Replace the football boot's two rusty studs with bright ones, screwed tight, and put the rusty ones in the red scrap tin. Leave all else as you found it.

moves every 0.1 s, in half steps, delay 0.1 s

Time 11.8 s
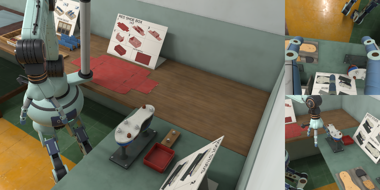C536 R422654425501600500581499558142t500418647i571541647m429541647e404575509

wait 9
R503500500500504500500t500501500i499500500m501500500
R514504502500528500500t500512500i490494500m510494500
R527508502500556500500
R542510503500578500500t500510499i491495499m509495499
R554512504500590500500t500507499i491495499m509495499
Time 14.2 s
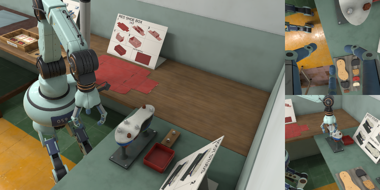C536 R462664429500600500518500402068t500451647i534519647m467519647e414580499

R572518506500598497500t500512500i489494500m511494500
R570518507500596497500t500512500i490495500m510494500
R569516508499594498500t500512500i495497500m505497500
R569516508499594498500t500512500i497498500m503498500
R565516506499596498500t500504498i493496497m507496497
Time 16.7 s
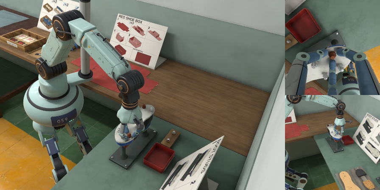C536 R498684432500600500400500503024t500479646i517510646m483510646e435594487

Rt500500501m499501501
hold
Rt500504501i496498501m503498501
R502504499t500505500i496498500m504498500
R502502499t500506500i496497500m504497500
R502502499500498500500t500506500i495497500m505497500
Rt500505500
Rt500501499i499499499m501499499
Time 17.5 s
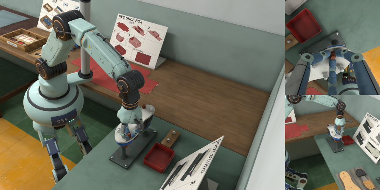C536 R498683432501600500400501502014t500486647i513508647m487508647e435594487

Rt500508496i490494494m510494494
R500504500500496500500t500515492i481489488m519490488
R500502500500490500500t500519489i476486483m524487484
R500502500500484500500m523487484
R500500500500480500500
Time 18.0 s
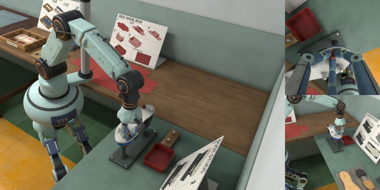C536 R498684432501600500400501497010t500488646i511508646m488506646e435594487

R500500500500476500500
R500500500501474502500i479485484
R498500501501470502500
R498500501500468500500i480484485m525490484
R498500501500466500500
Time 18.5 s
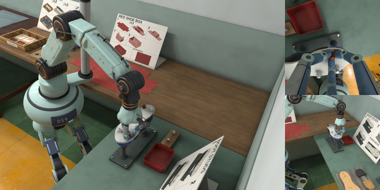C536 R498684432500600500404500473010t500488646i509509645m486504646e435594486

R500500503500462500500i482482486m526493484
R500500503500458500500
R498500501500458500500i483481486m527494484
R498500501500474500500
R498500501500490500500
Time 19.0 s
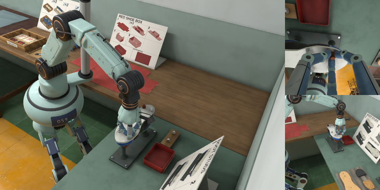C536 R498684432501600500419500441010t500488646i511508646m488506646e435594486

Ri479484484m524490484
hold
R502500499500498500500t500517490i479487485m520489486
R502500499500486500500t500515492i481489488m518490489
R502500499500468500500t500513493i482490489m516491490
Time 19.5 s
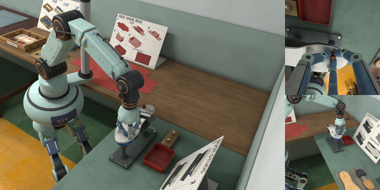C536 R498684433500600500421500438010t500488646i513506646m490508646e435594487

R502500499500448500500t500512494i484490490m515492491
R502500499500432500500i485490491
R502500499500414500500t500511494m514493491
R502500499500398500500i486491492m514493492
R502500499500394500500
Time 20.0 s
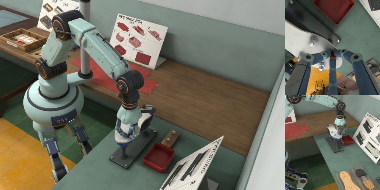C536 R498684432501600500472500404011t500487646i512506646m489507646e435594487

R502500499500392500500t500511495
R502500499498390501500i487492492m514494493
R502500499498390501500
R503500500501392502500
R503500500501390502500
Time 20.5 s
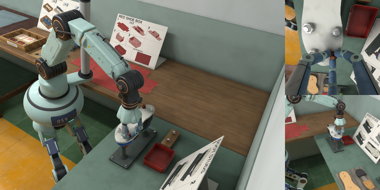C536 R498683432500600500567499426011t500487646i512507646m488507646e435594487

R503500500500390500500
R503500500500394500500
R503500500500392500500
R503500500500390500500i487493493m513494493
R501500502500392500500
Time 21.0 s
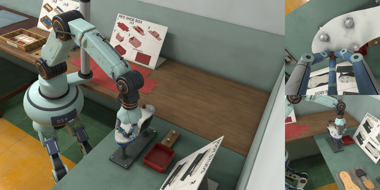C536 R498683432501600500598499519011t500487647i513506646m489507646e435594486

R501500502500390500500m512494493
R501500502498392501500
R501500502498392501500t500511494
R501500502500394500500
R501500502501394502500
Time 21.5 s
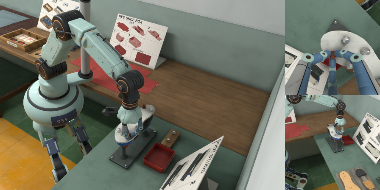C536 R498683432501600500535500594011t500487646i512507646m488507646e435594487

R500500500500392500500
R500500500500396500500
R500500500498416501500
R501500502500438500500
R500500500500468500500
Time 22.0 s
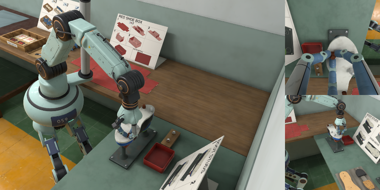C536 R498683432500600500448500585011t500487646i512507646m488507646e435594486

R500500500500490500500
hold
hold
R498500501500502500500t500508496i490494494m510495495
R500500503500512500500t500503499i496498499m503498499
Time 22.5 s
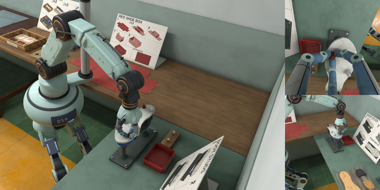C536 R498683432501600500440500580011t500487646i512507646m488507646e435594486

R500498503500548500500t500499500i501501500m499501500
R500498500500588500500t500497500i502502500m497502500
R500500500500604500500t500496499i504503499m496503499
R500500500500608500500m496502500
R500500500500608500500i502502500m498501500
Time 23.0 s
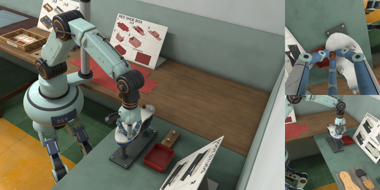C536 R498683432500600500502500600019t500482646i516509646m485509646e435594487

R500500500500610500500t500499500
R500500500499608498500m499500500
R500500500499610498500t500499500
R500500500502610499500
R500500500502608499500
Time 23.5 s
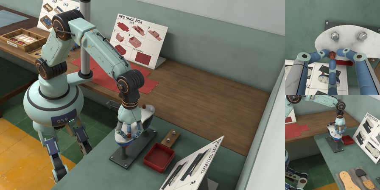C536 R498683432500600500587500549023t500481646i517510647m483510646e435594487

R500500500500610500500t500499501m499500501
R500500500500610500500
R500500500500610500500
R500500500500610500500
R500500500499608498500
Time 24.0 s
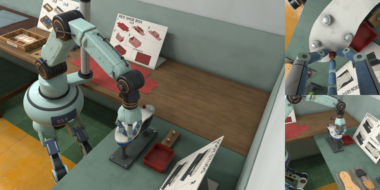C536 R498683432500600500587500450025t500480647i517510647m482510647e435594487

R500500500500610497500
R500500500502610499500
R500500500500610500500
R500500500500608500500
R500498500499608498500
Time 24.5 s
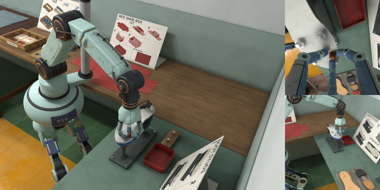C536 R498683432500600500500500400025t500480647i517510647m482510647e435594487

R500500500499606498500
R500500500500610500500
R500500500500610500500
R500502500500604500500
R500502500500584500500
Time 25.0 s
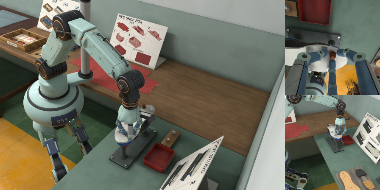C536 R498683432500600500414500448025t500480647i517510647m482510647e435594487

R500502500499560498500
R500500500499534498500
hold
R500500500
hold
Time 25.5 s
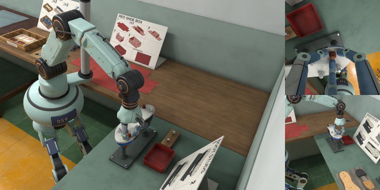C536 R498683432501600500401501485024t500480647i517510647m482510647e435594487

Rt500506500i496497500m505497500
R500502500
R500502500500498500500t500506500i496497500m505497500
R500502500500490500500t500506500i495497500m505497500
R500502500500478500500t500501500i499500500m505497500
R499502498501444502500t500504498i496497498m505498498
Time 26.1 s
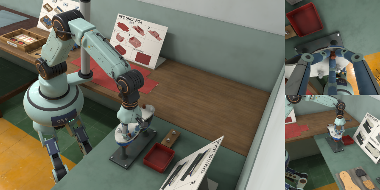C536 R498683432501600500402501481014t500486648i514508647m487507647e435594487

R499504498501410502500t500508495i491494494m510496494
R500504500500394500500t500512493i486491491m514494491
R500502500500392500500t500512494m515494491
R500500500500392500500m514493492
R500500500500390500500
